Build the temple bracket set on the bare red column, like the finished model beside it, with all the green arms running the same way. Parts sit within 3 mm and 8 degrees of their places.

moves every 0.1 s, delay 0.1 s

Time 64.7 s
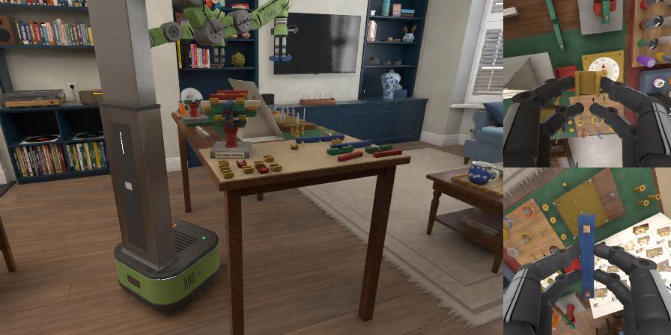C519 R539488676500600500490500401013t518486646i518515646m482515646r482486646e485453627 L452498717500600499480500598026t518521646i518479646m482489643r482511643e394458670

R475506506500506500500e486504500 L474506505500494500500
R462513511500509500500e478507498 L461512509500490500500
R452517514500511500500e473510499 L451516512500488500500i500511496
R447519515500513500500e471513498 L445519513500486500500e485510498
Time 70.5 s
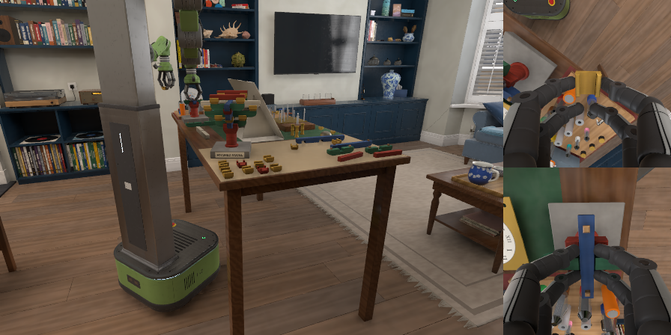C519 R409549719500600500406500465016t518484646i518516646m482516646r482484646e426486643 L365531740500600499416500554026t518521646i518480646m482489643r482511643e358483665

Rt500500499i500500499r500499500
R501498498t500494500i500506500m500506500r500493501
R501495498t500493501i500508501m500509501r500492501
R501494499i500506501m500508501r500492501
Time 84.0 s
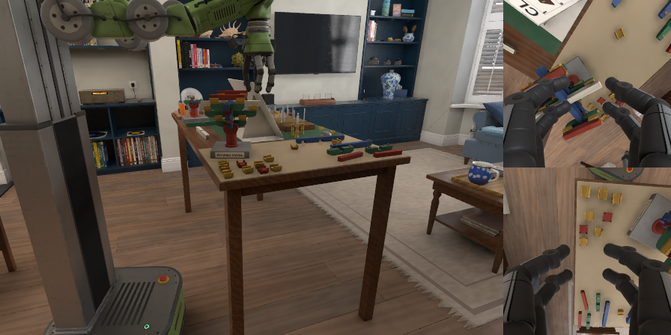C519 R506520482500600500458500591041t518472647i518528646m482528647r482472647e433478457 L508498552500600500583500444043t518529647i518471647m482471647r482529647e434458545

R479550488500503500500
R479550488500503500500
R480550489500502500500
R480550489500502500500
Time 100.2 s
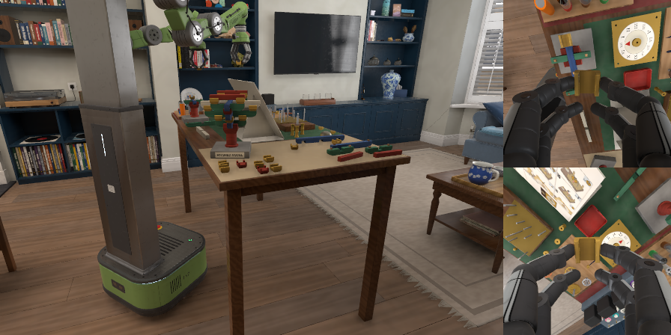C519 R480497702500600500406500534027t518479647i518522647m482517646r482483646e446457635 L416503719500600500598500520026t518520647i518479647m482488644r482512644e365465663

R447530507500485500500 L445515512500486500500t500497499i500505499m500495502r500504502
R447532507500485500500i500497499 L445515512500486501500i500504499r500504501
R449532508501486500500m500501500r500499500 L446515512500486501500t500497499i500503499m500497501r500504501
R449531508501486501500 L447516513500487501500t500498499m500498500
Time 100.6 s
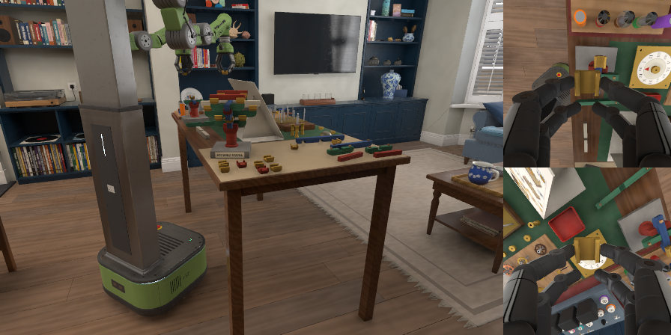C519 R460508707500600499401501515027t518479647i518522647m482517646r482484646e438465635 L395509725501600500593499537027t518521647i518478647m482484646r482515646e356470662

R448531507500485501500i500498499 L451515512500488501500i500503499m500498500
R448531507500485500500 L457513510500489501500m500498500
R448531508501485500500t500503499i500496499m500499500e478511503 L466510508500491501500t500497499m500499500
R449530507501486501500i500495499m500498499r500502499 L476506505500494500500t500495498i500506498m500503499r500498499
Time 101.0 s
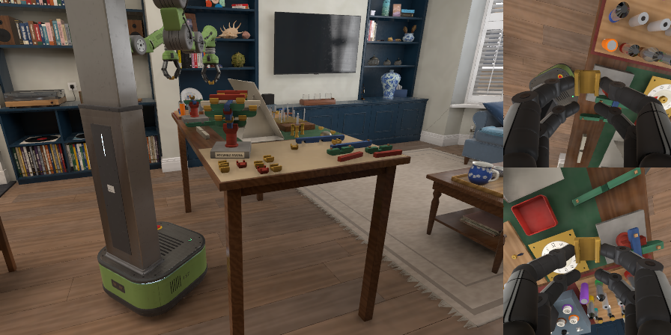C519 R435524712501600499400501490028t518479647i518523647m482517646r482483646e426475637 L373516732501600500583500555027t518521647i518478647m482482646r482518646e347475662

R452528506501487501500t500504499i500494499m500497499 L486503502501497500500i500508498m500505499r500496499
R458525506501488501500 L495501500501499501500t500494498m500505498r500495498
R468520504501490500500r500502500 Li500510497m500504498
R478513503501493500500r500501500 Li500509497m500502499
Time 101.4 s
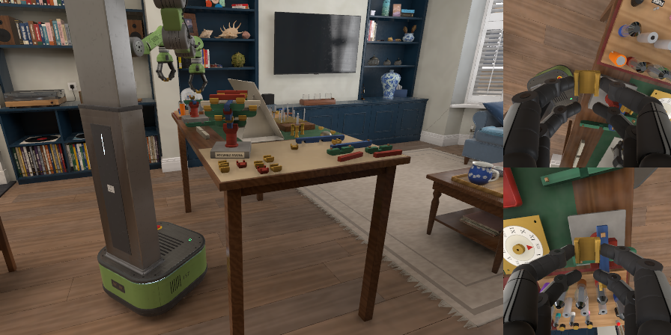C519 R415536716500600499404500471027t518480647i518522647m482515645r482485645e418478639 L367518734501600500581499559026t518520646i518478647m482486645r482514645e346476662

R486507501t500503499i500495499m500501500 Li500508498r500499500
R495502499500499501500i500496499r500499500
Rt500502500i500497499m500502501r500498501 Lm500499501r500500501
Lt500495499
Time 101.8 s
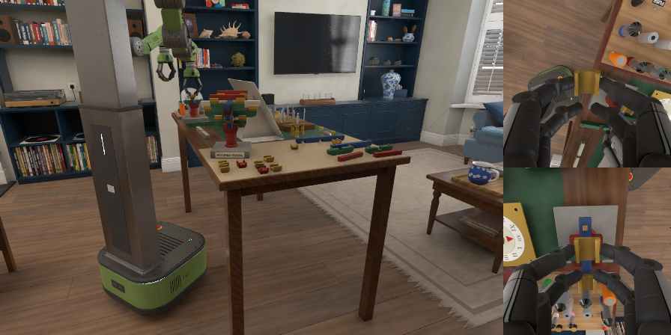C519 R410539717500600500406500467027t518480647i518522647m482515645r482485645e416478640 L368518734500600500581500558026t518520646i518479647m482487644r482513644e346476662

R501499498501500500500r500498501 Li500507498r500501501
Rt500502499i500498499m500501500 Lt500496499m500499500r500502500
R500499499 Li500505498m500498500r500503500
R500499499m500501500r500499500 Lt500497499i500504499m500497501r500503501
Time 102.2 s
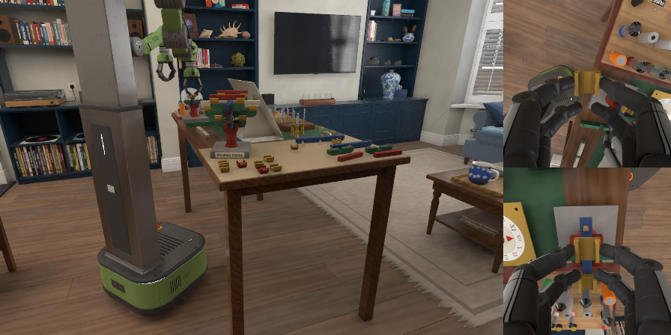C519 R410539717500600500406500467027t518479647i518523647m482517646r482483646e416478640 L368518733500600500581500558026t518521647i518479647m482486645r482514645e346476662

Lm500497501r500503501
R502500499i500496500 L501498498r500501501
R502499499t500503499i500495499m500498499r500502499 Li500505499m500499500
Rt500504499i500494499m500497499r500503499 Lm500501500r500499500
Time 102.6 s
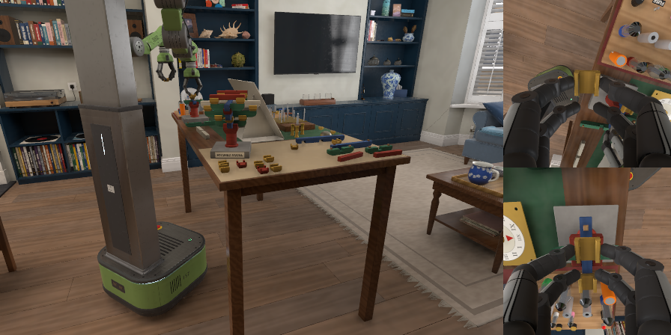C519 R410540718500600500406500467027t518479647i518523647m482517646r482483646e416478640 L368518733500600500581500558027t518521647i518478647m482483646r482517646e346476662

L501499498
Rm500499500
R501500497t500503499i500496499r500499500 Lm500499500r500501500
R503502492t500502499m500502500
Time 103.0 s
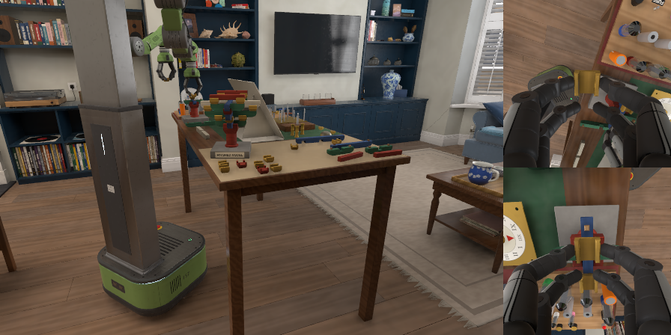C519 R410540717500600500406500467027t518480647i518522647m482515646r482485646e417478640 L368518733500600500581500558027t518521647i518478647m482484646r482516646e346476662

R504504488i500497499 Lt500498499i500504499
R504506488t500502500m500502501r500498501
R504506490t500504499i500495499m500499500r500501500 Lt500497500i500505499
R503505493499500500500t500506499i500492498m500496499r500504499 Lt500495499i500508498m500503499r500497499
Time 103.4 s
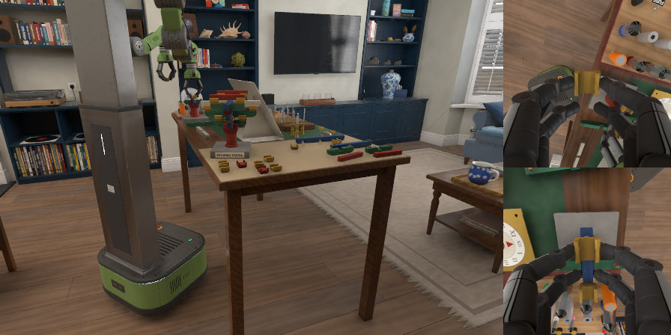C519 R412542713500600500406500467027t518479647i518522647m482517646r482483646e417482636 L368518733500600500581500558027t518521647i518478647m482483646r482517646e346476662

R502505496t500505499i500493498m500496499r500504499 Lt500493498i500510497m500505498r500495498
R501505498t500504499i500494499m500499500r500501500 Lt500494498i500508498m500504499r500496499
R500504498t500503499i500495499m500501501r500498501 Lt500496499i500506498m500501500r500499500
Rt500502499i500496499m500503501 Lt500497499i500505499m500497501r500503501
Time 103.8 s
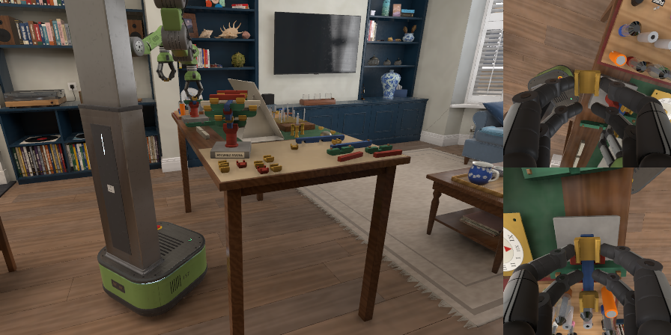C519 R412544712500600499406500467027t518480647i518522647m482514645r482486646e417482635 L368518733500600500581500558026t518521647i518479647m482487645r482513645e346476662

Rr500497500 Li500504499m500496501r500504501
Ri500497499r500498500 Lt500498499i500503499
Rt500502499m500502500r500498500 Lm500497501r500503501
Ri500498499m500501500 Lt500497499m500499500r500501500
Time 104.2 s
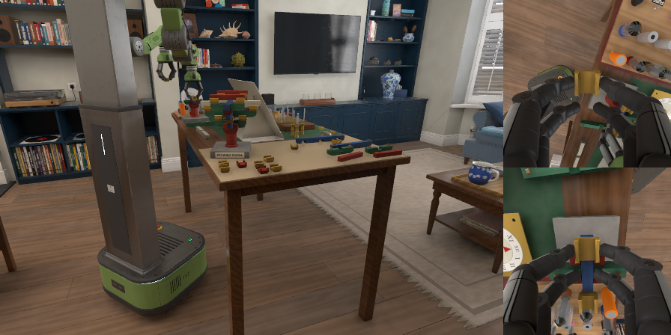C519 R412544712500600499406500467027t518479647i518522647m482516646r482484646e417483635 L368518733500600500581500558027t518521647i518478647m482483646r482517646e346476662

Rt500501500i500499500m500499500r500501500 Lt500495499i500507498m500502500r500498499
Rt500499500i500501500m500499500r500501500 Lt500494499i500509498m500505499r500495499
Rt500498500i500501500m500501500r500499500 Lt500494498i500509497r500495498
Rt500498500i500502500m500502500r500498500 Lm500503499r500497499
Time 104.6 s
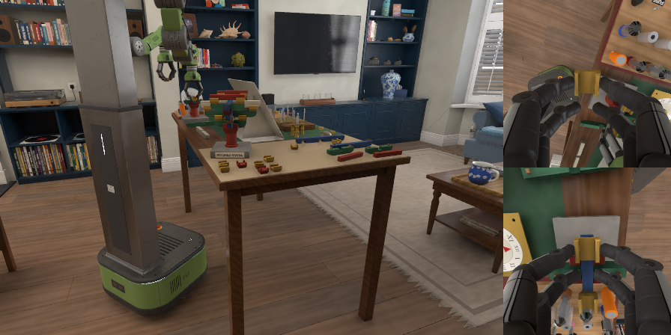C519 R412544712500600499406500467029t518478647i518523647m482516646r482484646e417483635 L368518733500600500581500558026t518521647i518479647m482486645r482514645e346476662

Rt500497500i500503500m500504500r500496500 Lt500496498i500506498m500499500r500501500
Rt500495500i500506500m500508500r500492500 Lt500497499i500505499m500497501r500503501
Rt500493500i500507500m500511501r500489501 Li500504499m500496501r500504501
Rt500495500i500504500 Lt500496499i500505499m500498500r500502501
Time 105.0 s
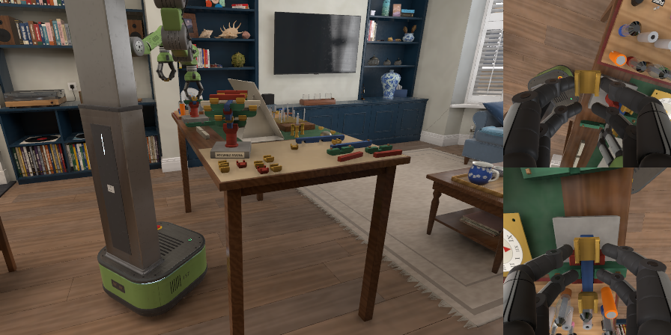C519 R412545712500600499406500467037t518474647i518527647m482521646r482479646e417483635 L368518733500600500581500558027t518521647i518479647m482485645r482514645e346476662

Lm500500499
Rm500503500r500497500 Lt500495499i500507498m500502499r500498500
Lt500494499i500508498m500503500r500497499
Lm500502500
Lt500495499i500507498m500501500r500499500
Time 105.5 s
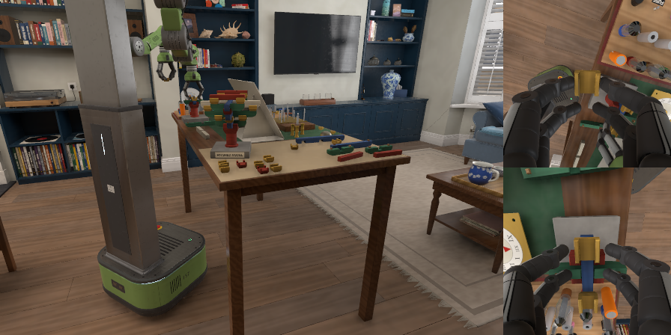C519 R412544712500600499406500467044t518470647i518530647m482529647r482471647e417483635 L368518733500600500581500558026t518521647i518479647m482486645r482514645e346476662

Lt500496498i500506498m500498500r500502500
Lt500497499i500505499m500497501r500503501
Li500504499r500503501
R501498499 L502500498500499500500t500498499i500503499m500497501r500503501
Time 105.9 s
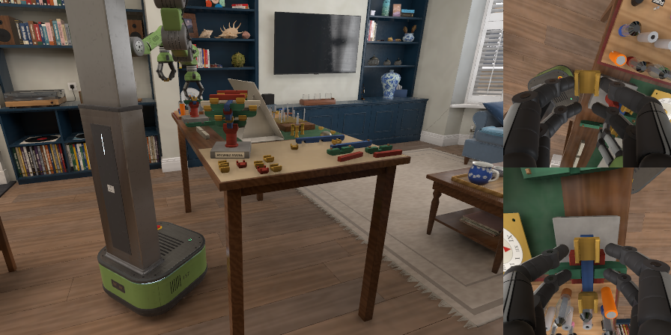C519 R412545712500600499406500467044t518470647i518530647m482529647r482471647e417483635 L368518733500600500581500558027t518521647i518479647m482485645r482515645e346476662

R503490498 L511502498500493500500
R507482497501501500500 L523505497500487500500
R519475495501504500500 L537508496500480500500t500496499i500505499m500501500r500499500
R533473492500508500500 L547511495500474500500t500494498i500509497m500505498r500495498
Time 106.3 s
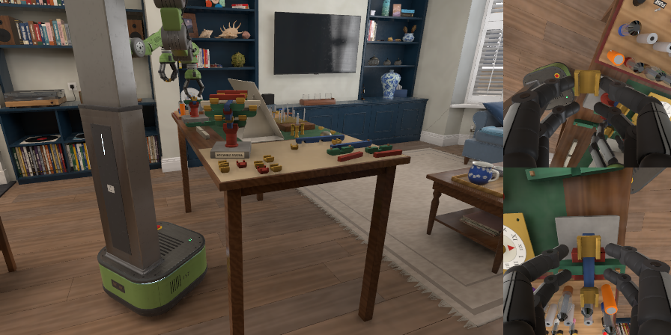C519 R414540712500600500405500468044t518470647i518530647m482530647r482471647e419481634 L374520733500600500572500569027t518521647i518478647m482483646r482517646e350478663

R544474489499510500500 L554512495500470500500t500492498i500511497m500507498r500493498
R551476488499511500500 L556513495501469500500t500493498i500510497m500505498r500495498
R554477489500512500500 L556513495501468499500m500502500r500498500
R554478489500512500500 L555514495500468499500t500495499i500507498m500498501r500502501
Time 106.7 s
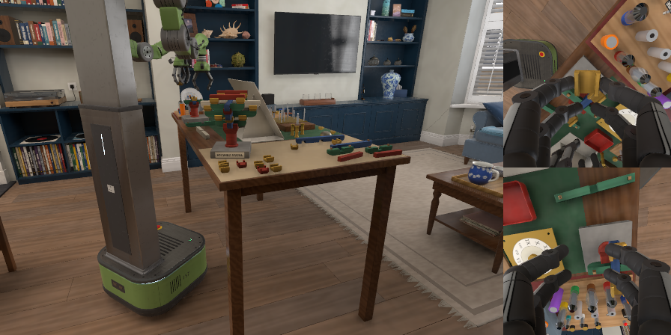C519 R433529707500600501402500483044t518470647i518530647m482530647r482471647e427479630 L397525730499600500536500593026t518520647i518479646m482488644r482512644e360484667

R554479488499512499500 L553517495500468499500t500496499i500506498m500496501r500503501
R554480488499512499500 L550519494501469499500t500497499i500505499m500496501r500504501
R554480488500512500500 L543519495501473499500t500497499i500504499m500496501r500504501
R554480488500512500500e523483499 L535518495501477499500t500498499i500503499m500497501
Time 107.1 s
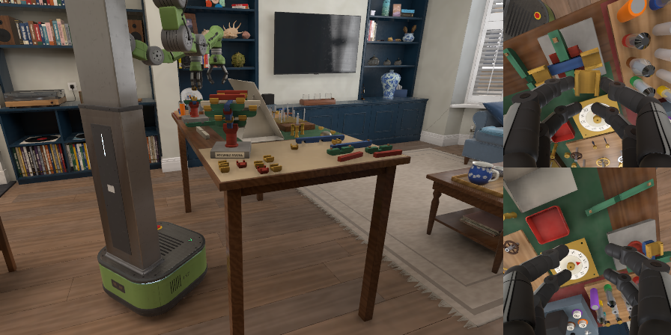C519 R456520702500600500400500501044t518470647i518530647m482530647r482471647e437475629 L420533727499600500490500599027t518521647i518479647m482485645r482515645e372487670

R553480488500512499500 L525515496501483499500t500497499
R551481489500512499500 L516510497500488499500t500496499i500505499m500501500
R544483490500510500500 L507504498500494499500t500495499i500507498m500503499r500497499
R537486491499509500500 L501501499t500494499i500509498m500504499r500496499
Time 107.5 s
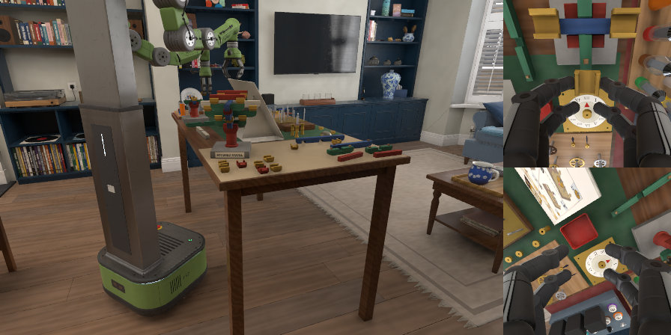C519 R479512696500600501402499518044t518470647i518530647m482530647r482471647e447468628 L430539726499600500467500595027t518521647i518478647m482483646r482517646e377488671

R527489494499506499500 Li500508498r500497499
R518492496500504499500 Lt500496499i500507499m500501500r500499500
R508496497 Li500505499m500498501r500502501
Lt500497499i500504499m500497501r500503501
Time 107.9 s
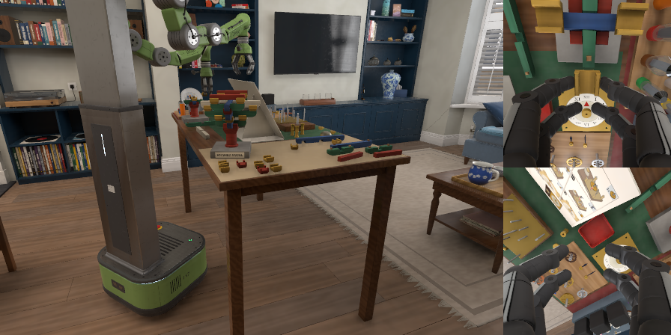C519 R490508694500600500404500526044t518470647i518530647m482530647r482471647e451465629 L430539726500600500467500594027t518521647i518478647m482486645r482514645e376488671

Lt500498499m500496501r500503501
Li500503499r500503500
hold
Lm500498500r500502500
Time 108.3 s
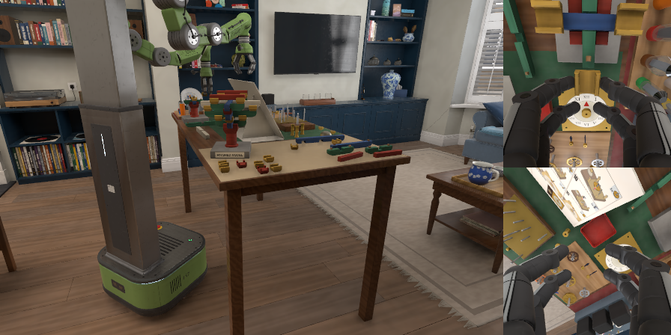C519 R490508694500600501404500526044t518470647i518530647m482530647r482471647e451465629 L430539726500600500467500594027t518521647i518478647m482483646r482518646e376488671

R498499499 L498499500i500504499m500499500r500501500
Lt500496499i500506498m500502499r500498500
R498499499 Lt500495499i500508498m500504499r500496499
Lm500505499
Lm500503499
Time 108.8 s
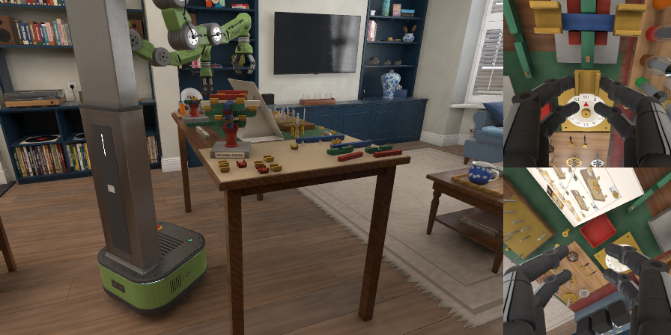C519 R490508694500600500404500526044t518470647i518530647m482530647r482471647e451465629 L430539726500600500467500594027t518521647i518478647m482484645r482516645e376488671

Li500506498m500500499r500500501
R499499499 L495501498t500497499i500504499m500497501r500502501
L490504496i500503499r500503501
L487506494t500498499m500497501
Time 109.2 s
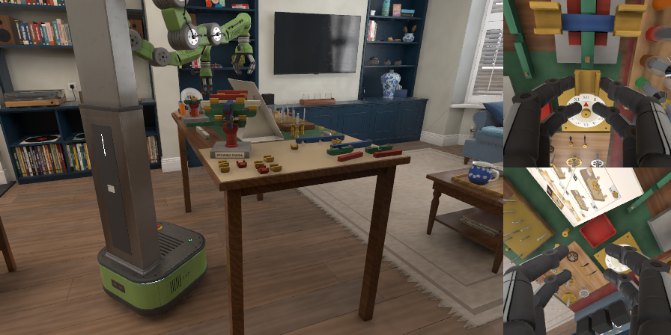C519 R490508694500600501404500526044t518470647i518530647m482530647r482471647e451465629 L429540726500600500467500594027t518521647i518478647m482485645r482516646e375489670

L488506494r500502500
L492505496i500503499m500498500r500502500
L495505498m500499500r500501500
L497506498t500495498i500506498m500502499r500497499
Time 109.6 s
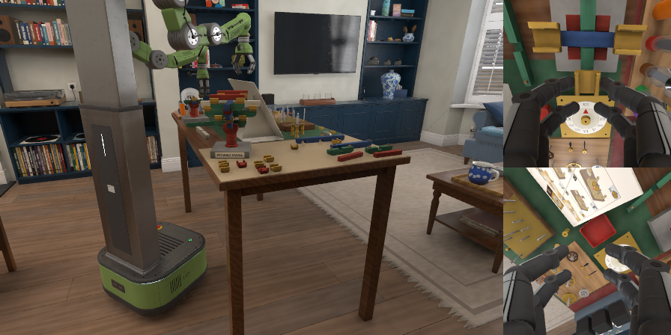C519 R489508694500600500404500526044t518470647i518530647m482530647r482471647e451465629 L425543724500600500467500594027t518521647i518478647m482482646r482518646e372492668

L498505499t500494498i500509497m500505498r500494498
L499503499t500493498i500510497m500507498r500493498
Lt500493498i500511497
hold
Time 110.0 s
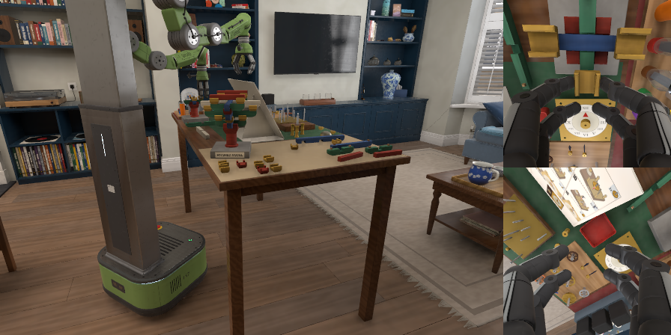C519 R490508694500600500404500526044t518470647i518530647m482530647r482471647e451465629 L424545724500600500467500594026t518520647i518479646m482487644r482513644e372493668

Lt500494498i500509498m500500501r500500501
Lt500495499i500507498m500498501r500502501
Lt500498499i500504499m500499500r500501500
Lt500499500i500501500m500501499r500499499
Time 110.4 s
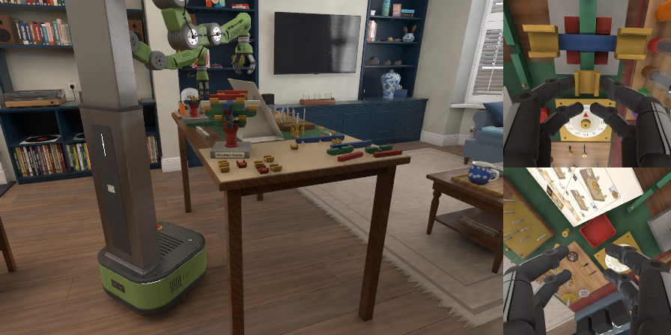C519 R490508694500600501404500526044t518470647i518530647m482530647r482471647e451465629 L424545724500600500467500594026t518520647i518479647m482488645r482512645e372493668

Lt500501500i500499500m500500499r500500499
Lt500501500i500498500m500499500r500501500
Lt500502499i500498499m500497500r500503500
Lt500503499i500497499m500496500r500504500
Lt500508500i500492500m500487502r500513502
Lt500506500i500494500m500487502r500514502
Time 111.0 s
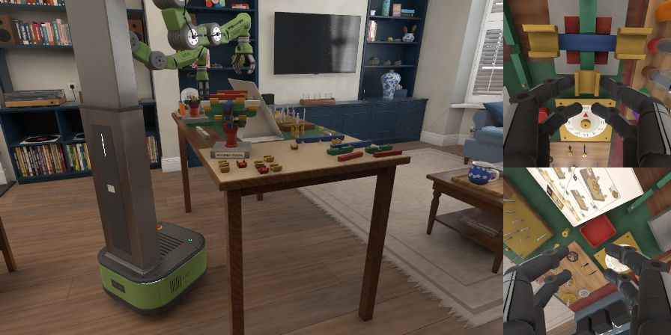C519 R490508694500600501404500526044t518470647i518530647m482530647r482471647e451465629 L424545724500600500467500594033t518524646i518475646m482485644r482515644e372493668

Lm500488502r500512502
Li500499500m500493501r500507501
Lm500496501
hold
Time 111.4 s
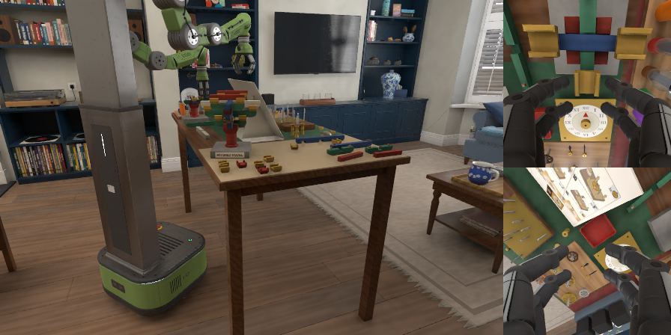C519 R490508694500600500404500526044t518470647i518530647m482530647r482471647e451465629 L424545724500600500467500594043t518529646i518470646m482472646r482528646e372493668

Lr500501500
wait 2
R505502488t500501500i500498500m500499500r500501500 L497489500500499500500
R512506476 L492479502500498500500
R519510464500499500500 L481470506501495500500
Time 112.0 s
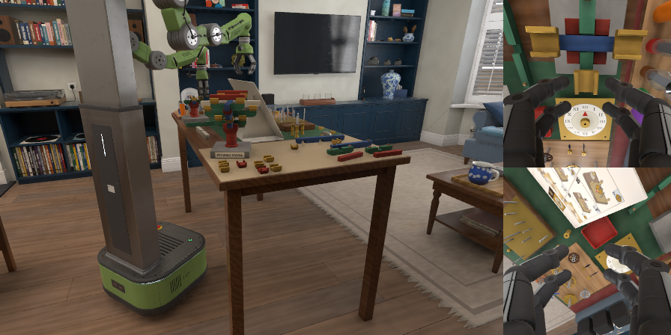C519 R492509689500600501404500526042t518471647i518529647m482529647r482471647e451467626 L423541725500600500466500594043t518529646i518470646m482471647r482529646e372491668

R524513455500498500500 L470467511500493500500
R526515449500497500500 L460466516500491500500
R527515449 L454467520500489500500
R528515449499498500500 L451468522500488500500
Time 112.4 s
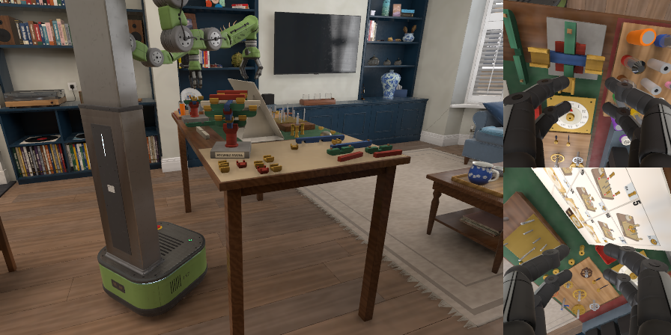C519 R501515671500600501403499523041t518471647i518528647m482529647r482471647e452471616 L410528731501600501456500590043t518529646i518470646m482471647r482529646e367489670

R528515449499497499500 L450469523499488501500
R528516449 L450470523499488501500
R528516449499498500500 L449471523500488501500
R528516448499498500500 L449471522500488501500
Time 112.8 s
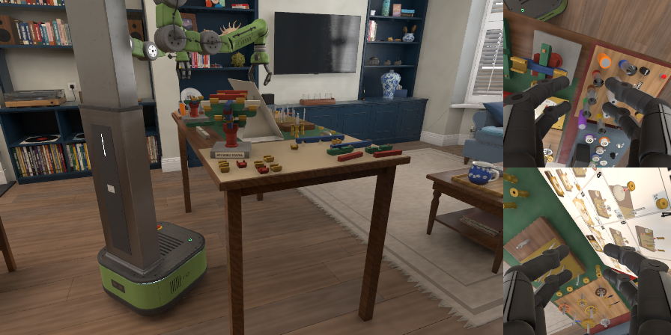C519 R514523646500600501402500520041t518471647i518528647m482529647r482471647e453477601 L387514743501600500439500579043t518529646i518470646m482471647r482529646e357478677

R528515448499497499500 L449471522500488501500
R528515448 L450471522500488500500
R528515449499498500500 L450471522500488500500
R528516449499498500500e511500485 L450471522501488501500
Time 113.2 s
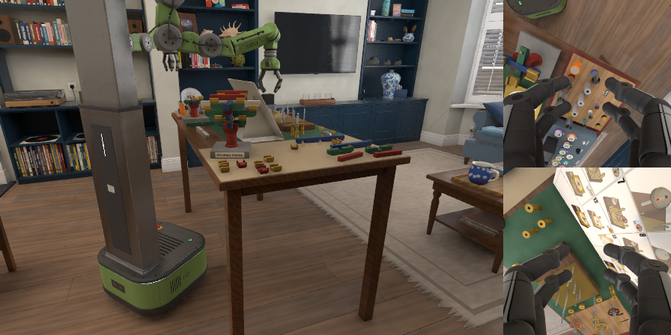C519 R526530623500600500401499516041t518471647i518528647m482529647r482471647e456480594 L366501754501600500425501567043t518529646i518470646m482471647r482529646e349467684

R528516449500498499500 L451472522501488501500
R527517448500498499500 L456475519500489500500
R525519448499498499500 L463479515500491500500
R524521448499498499500 L472483511501493501500
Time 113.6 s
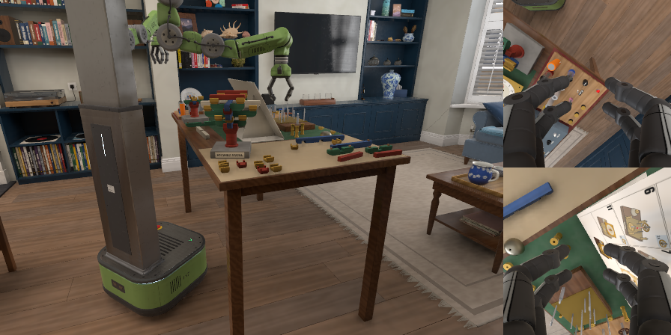C519 R537538600500600500401500513041t518471647i518528647m482529647r482471647e461480586 L347491764501600500416501554043t518529646i518470646m482471647r482529646e341456692

R522523448500498499500 L481488507501496501500
R519526449500498499500 L491494503501498500500
R515530450 Le499481497
R510534451499498499500
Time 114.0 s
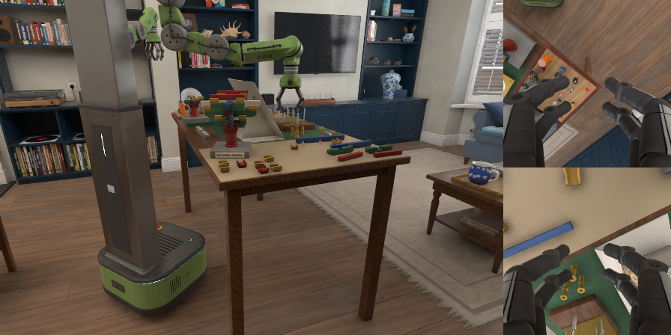C519 R544549578500600501401500510041t518471647i518528647m482529647r482471647e467483579 L343488766501600501413500550043t518529646i518470646m482471647r482529646e339454694

R506536454
R503534461500499499500 L499499499
R501530468 Le500480496
R500523477 Le500481496
